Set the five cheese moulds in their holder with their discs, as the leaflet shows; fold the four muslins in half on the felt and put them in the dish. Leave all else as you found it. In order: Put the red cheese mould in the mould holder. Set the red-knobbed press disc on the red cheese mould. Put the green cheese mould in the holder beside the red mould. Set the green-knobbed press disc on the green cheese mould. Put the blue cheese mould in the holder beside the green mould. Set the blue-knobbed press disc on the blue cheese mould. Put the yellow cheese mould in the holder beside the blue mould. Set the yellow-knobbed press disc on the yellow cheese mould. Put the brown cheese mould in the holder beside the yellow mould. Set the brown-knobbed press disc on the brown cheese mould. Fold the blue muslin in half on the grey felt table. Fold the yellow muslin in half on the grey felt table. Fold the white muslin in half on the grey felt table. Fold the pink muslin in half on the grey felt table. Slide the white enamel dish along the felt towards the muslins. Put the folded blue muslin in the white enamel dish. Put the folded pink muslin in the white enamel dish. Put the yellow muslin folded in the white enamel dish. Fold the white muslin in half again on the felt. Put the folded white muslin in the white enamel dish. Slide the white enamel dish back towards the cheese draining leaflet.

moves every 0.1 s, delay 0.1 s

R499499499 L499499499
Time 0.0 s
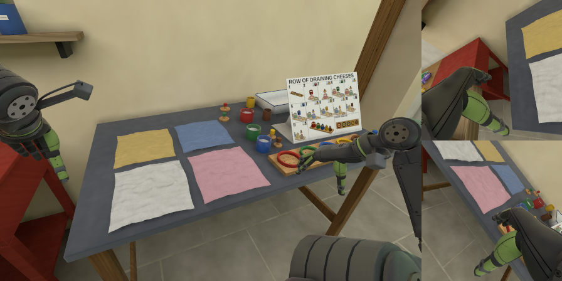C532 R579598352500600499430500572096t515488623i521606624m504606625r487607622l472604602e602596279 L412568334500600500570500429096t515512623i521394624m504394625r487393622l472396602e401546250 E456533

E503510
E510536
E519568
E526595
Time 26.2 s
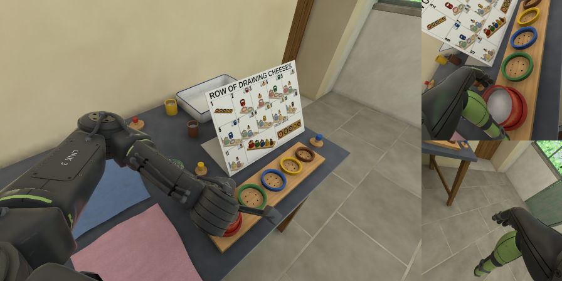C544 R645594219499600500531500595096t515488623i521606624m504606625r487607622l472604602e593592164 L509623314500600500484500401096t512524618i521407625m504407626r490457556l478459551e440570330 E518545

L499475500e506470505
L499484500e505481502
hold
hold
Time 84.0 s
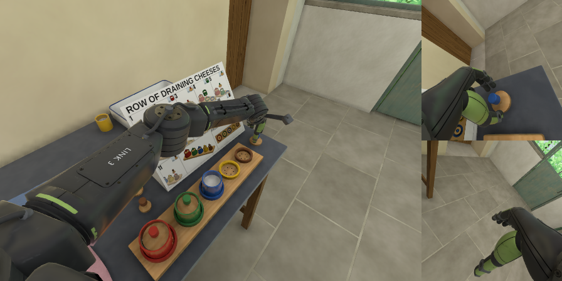C544 R645594219499600500531500595096t515488623i521606624m504606625r487607622l472604602e592592164 L545632394500600500461500408049t515485624i524421625m506421625r490460566l479461560e476564326 E518545

Lt500494500i500506500m500506500
Lt500488500i500512500m500512500
Lt500488500i500512500m500512500
Lt500489500i500512500m500512500
Lt500499500i500501500m500501500
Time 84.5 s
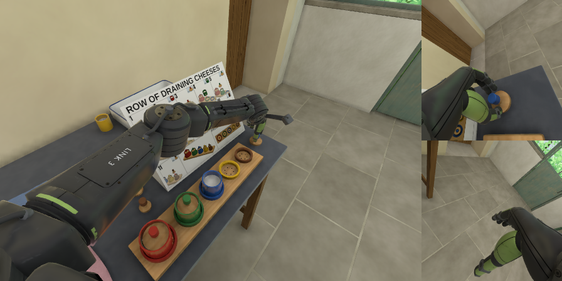C544 R645594219499600500531500595096t515488623i521606624m504606625r487607622l472604602e592592164 L545632394500600500461500408030t515476624i524431625m506431625r490460566l479461560e476564326 E518545

Lt501495498i499503499m500503499r500500498l500500498
Lt500500499i500501500m500501500r500500499l501500500
Lt500495499i500504499m500504499l500500499
Lt500493499i500504499m500504499r500500498l500500498
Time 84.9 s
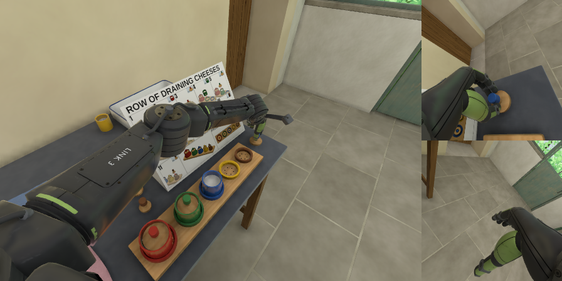C544 R645594219499600500531500595096t515488623i521606624m504606625r487607622l472604602e592592164 L545631394500600500461500408019t515470623i523436625m506436625r490460565l479461559e476564326 E518545

Lt501491498i499505499m500505498r500500497l501500497
hold
Lt501492498r500500497l501499498
Li499505499m500505499r500500497l500500498
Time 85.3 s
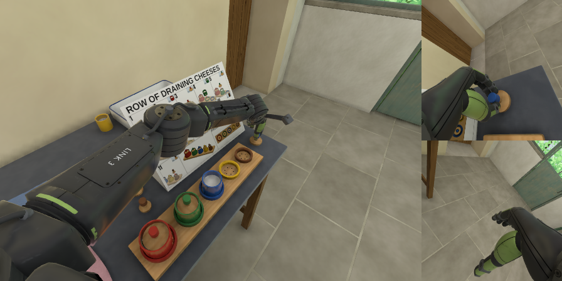C544 R645594219499600500531500595096t515488623i521606624m504606625r487607622l472604602e592592164 L545631394500600500461500408015t515468623i524438625m506438624r490460563l479461556e476564326 E518545

Ll500500498
Lr500500497l500500498
L499497499t500491498l500499498
L499488499
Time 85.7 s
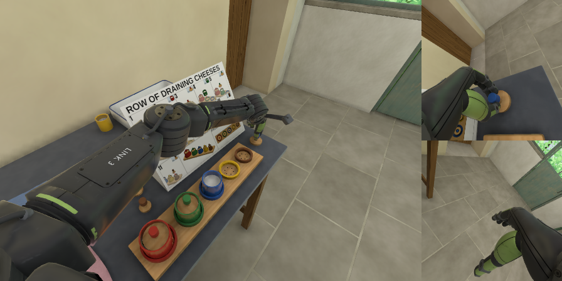C544 R645594219499600500531500595096t515488623i521606624m504606625r487607622l472604602e592592164 L545631394500600500461500408015t515468624i523438625m506439625r491460559l479460554e476564326 E518545

L499477499r500499498l500499498
L498468498500499500500e493479505
L496464495500497500500
L489466486500495500500r499499499l500499499
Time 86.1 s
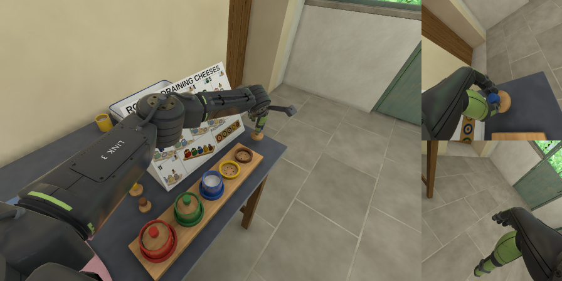C544 R645594219499600500531500595096t515488623i521606624m504606625r487607622l472604602e592592164 L545621393500600500462500407015t515468624i523438625m506438625r491459557l478459552e474559328 E518545

L481470474500493500500
L473475464500492500500
L470480459499492500500r500498499e460475504
L470486459499492500500e467480502
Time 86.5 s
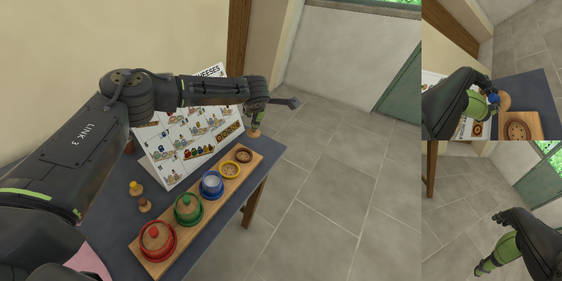C544 R645594219499600500531500595096t515488623i521606624m504606625r487607622l472604602e592592164 L537610382500600501472501404015t515468624i523438625m506438625r490458556l478458551e460548331 E518545

L471491460499492500500e471485500
L472494462499491500500
L471497463499490501500
L470497464499491501500
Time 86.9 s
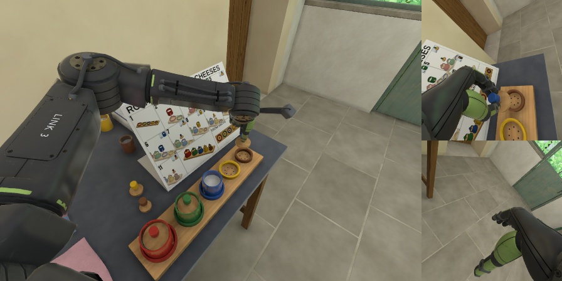C544 R645594219499600500531500595096t515488623i521606624m504606625r487607622l472604602e593592164 L525606365501600501485501401015t515468624i523438625m506438625r490457556l478458551e446541332 E518545

L469498464499491500500
L469499464499490500500e484493497
L470499464499490501500
L469501465499491501500
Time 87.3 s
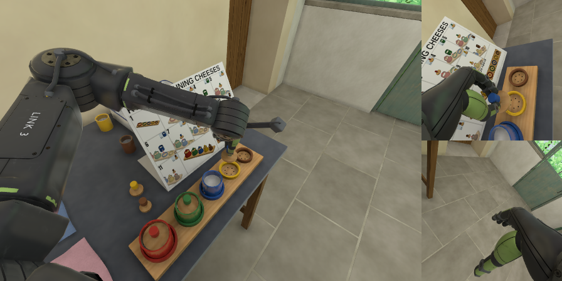C544 R645594219499600500531500595096t515488623i521606624m504606625r487607622l472604602e593592164 L512605349501600501499501400015t515468624i523438625m506438625r490457556l478458551e438539331 E518545

L470503467499491500500
L475505473499493500500
L481505481499495501500
L490504491499497501500
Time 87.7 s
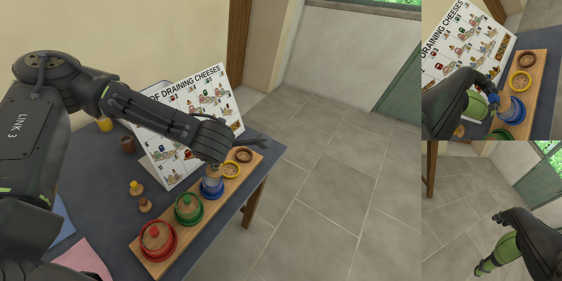C544 R645594219499600500531500595096t515488623i521606624m504606625r487607622l472604602e593592164 L501606337501600501510501401015t515468624i523438625m506438625r490457556l478458551e431540330 E518545

L497502497
hold
hold
hold
hold
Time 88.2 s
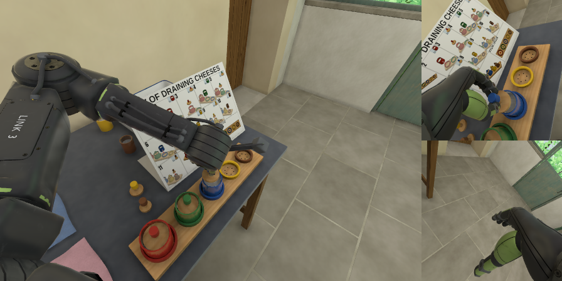C544 R645594219499600500531500595096t515488623i521606624m504606625r487607622l472604602e593592164 L499607335500600500512500401015t515468624i523438625m506438625r490457556l478458551e431540330 E518545

L499500501
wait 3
L500501501
L501503501
L502506501
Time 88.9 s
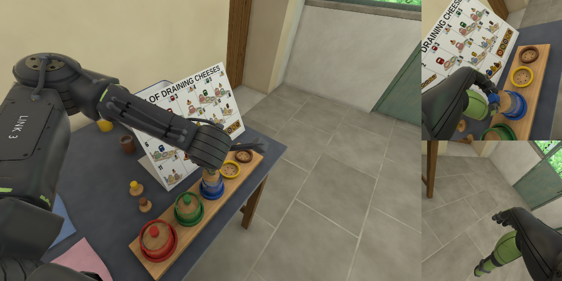C544 R645594219499600500531500595096t515488623i521606624m504606625r487607622l472604602e593592164 L500608335500600500512500401015t515468624i523438625m506438625r490457556l478458551e431541330 E518545

L502507501
L501508500e505501501
L499508500
L499507501
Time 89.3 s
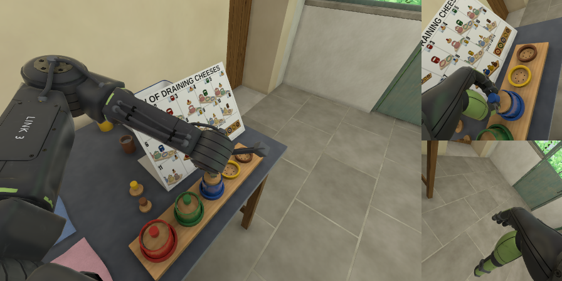C544 R645594219499600500531500595096t515488623i521606624m504606625r487607622l472604602e593592164 L500611335500600500512500401015t515468624i523438625m506438625r490457556l478458551e432542330 E518545

L499507501
L499508500
L499509500
L499507500
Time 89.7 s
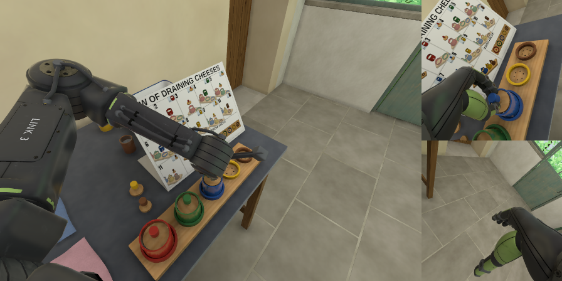C544 R645594219499600500531500595096t515488623i521606624m504606625r487607622l472604602e593592164 L500614335500600500512500401015t515468624i523438625m506438625r490457556l478458551e433544331 E518545

L499505500
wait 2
Lt501493498i500503499m500504498
Lt500498500i500501500m500501500
Lt500501500i500499500m500499500
Lt500503500i500497500m500497500
Lt500505500i500495500m500495500
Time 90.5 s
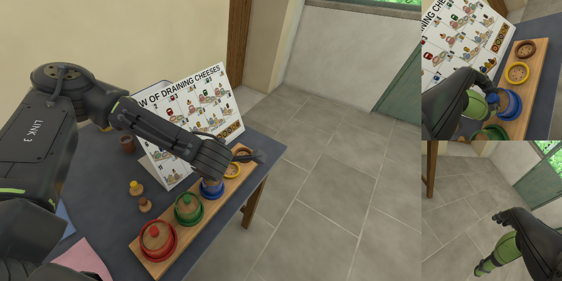C544 R645594219499600500531500595096t515488623i521606624m504606625r487607622l472604602e593592164 L500616336500600500512500401016t515469624i524438625m506438625r490457556l478458551e433545331 E518545

Lt500517500i500482500m500483500r500502504l500502504
Lt500527500i500474500m500477500l500501503
Lt500524500i500476500m500476500r500502507l501502506
Lt500515500r500500504l500500503
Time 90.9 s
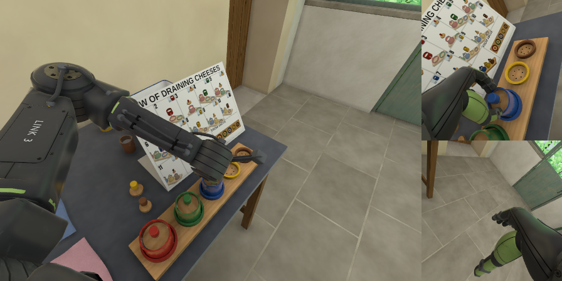C544 R645594219499600500531500595096t515488623i521606624m504606625r487607622l472604602e593592164 L500616335500600500512500401048t515485624i524421626m506422625r490459559l478460553e433545331 E518545

Lm500492500r500500504l500500503
Lr500500502l500500502
Lm500499500r500500502
Lr500500502
Ll501500501
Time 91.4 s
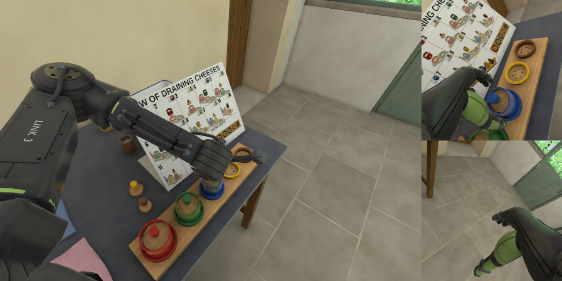C544 R645594219499600500531500595096t515488623i521606624m504606625r487607622l472604602e593592164 L500616335500600500512500401078t515500624i524407625m506407625r490459565l478460558e433545331 E518545

L499498500r500501501
L499490500
L499480501l500501501
L499475501
L499477500
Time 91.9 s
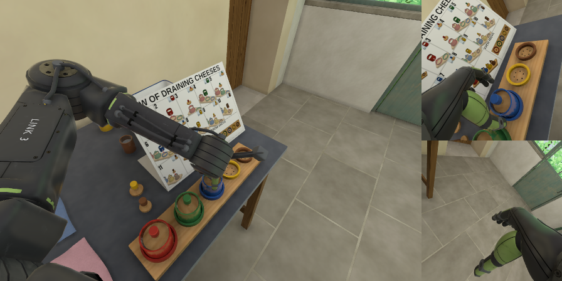C544 R645594219499600500531500595096t515488623i521606624m504606625r487607622l472604602e593592164 L500612336500600500512500401078t515500624i524407625m506407625r490460566l479461559e432543330 E518545

L499486500
L499495500
Le501496500
hold
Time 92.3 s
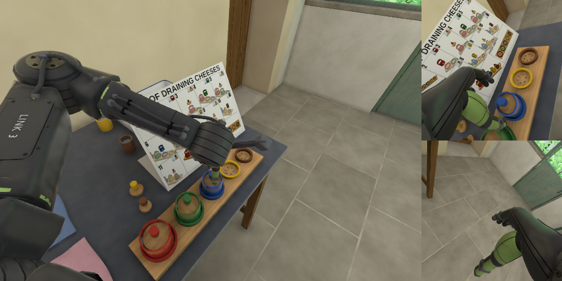C544 R645594219499600500531500595096t515488623i521606624m504606625r487607622l472604602e593592164 L500606336500600500512500401078t515500624i524407625m506407625r490460566l479461560e431540330 E518545

hold
B500501500
B495508500
B487520500
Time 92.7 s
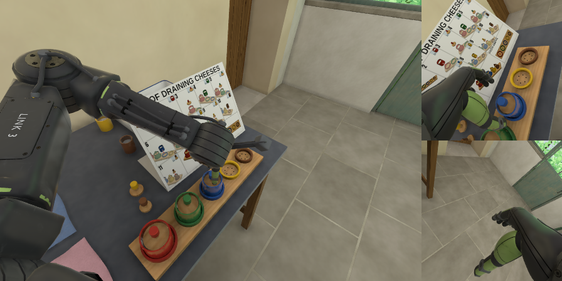C544 R645594219499600500531500595096t515488623i521606624m504606625r487607622l472604602e593592164 L500606335500600500512500401078t515500624i524407625m506407625r490460566l479461560e431539330 E518545

B480533499
B475542499
B473545499
B475541500
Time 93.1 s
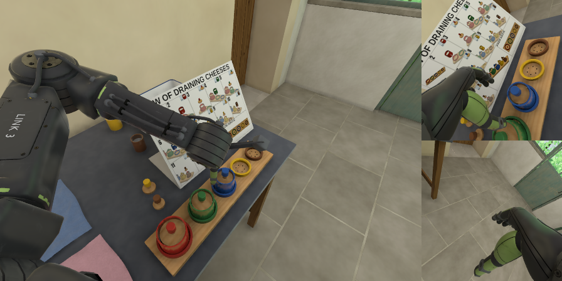C544 R644594219499600500531500595096t515488623i521606624m504606625r487607622l472604602e591592164 L499606335500600500512500401078t515500624i524407625m506407625r490460566l479461560e429539329 E518545

B481532500
B489519500
hold
hold
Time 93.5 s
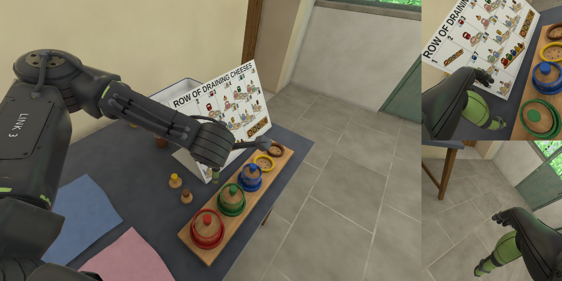C544 R646593219500600500531500595096t515488623i521606624m504606625r487607622l472604602e595592165 L502606336501600500512500401078t515500624i524407625m506407625r490460566l479461560e435539331 E518545

hold
hold
hold
hold
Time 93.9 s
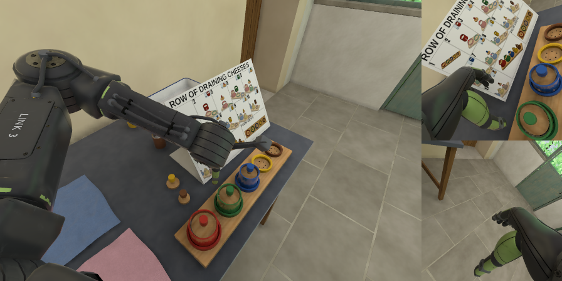C544 R645594219499600500531500595096t515488623i521606624m504606625r487607622l472604602e592592164 L500606335500600500512500401078t515500624i524407625m506407625r490460566l479461560e431539330 E518545

hold
hold
hold
hold
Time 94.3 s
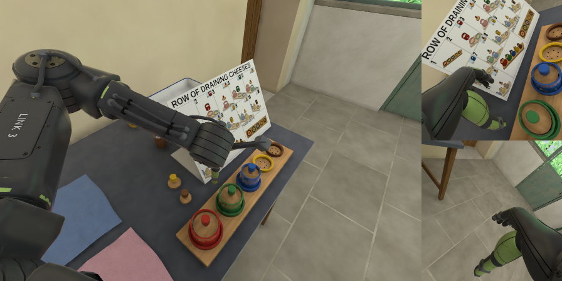C544 R645594219499600500531500595096t515488623i521606624m504606625r487607622l472604602e593592164 L501606335500600500512500401078t515500624i524407625m506407625r490460566l479461560e432539330 E518545

L488500497500497500500
L476501493500493500500
L464501491500489500500
L456501491500486500500
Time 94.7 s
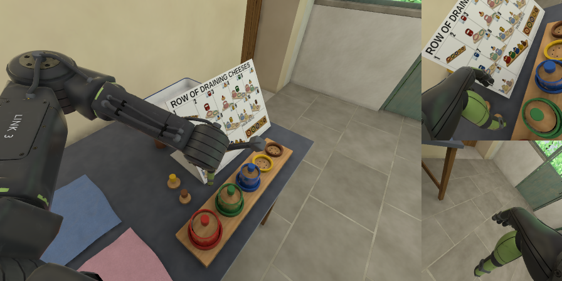C544 R645594219499600500531500595096t515488623i521606624m504606625r487607622l472604602e593592164 L496606334500600500517500401078t515500624i524407625m506407625r490460566l479461560e428540329 E518545

L454501497500485500500e465501488
L455500504500487500500e464500483
L456499511500492500500e457501477
L457499516
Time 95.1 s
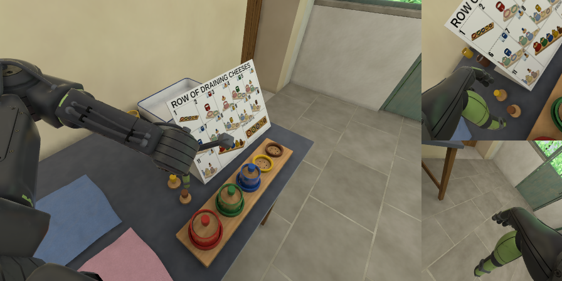C544 R645594219499600500531500595096t515488623i521606624m504606625r487607622l472604602e593592164 L477607333501600500537500407078t515500624i524407625m506407625r490460566l479461560e414541324 E518545

L458497521
L458497525500501501500
L459497526
L460498527500501500500
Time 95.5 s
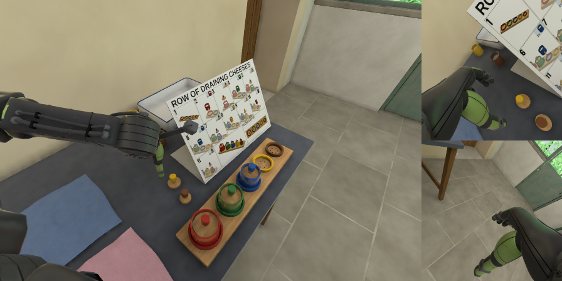C544 R645594219499600500531500595096t515488623i521606624m504606625r487607622l472604602e593592164 L459606341500600500539500408078t515500624i524407625m506407625r490460566l479461560e394543310 E518545

L461499528
L463500530
L464501532
L466501534e492501487
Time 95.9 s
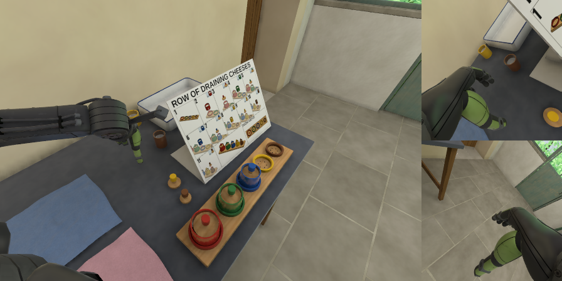C544 R646594219499600500531500595096t515488623i521606624m504606625r487607622l472604602e593592164 L442605353500600499538499407078t515500624i524407625m506407625r490460566l479461560e383547297 E518545

L468501536e496498493
L470502537
L473503538
L477502538
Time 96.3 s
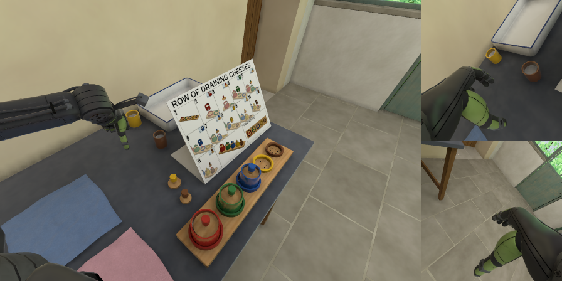C544 R645594219499600500531500595096t515488623i521606624m504606625r487607622l472604602e593592164 L428607368500600499538499407078t515500624i524407625m506407625r490460566l479461560e381548293 E518545

L479502541
L482503544
L485504546
L487505546
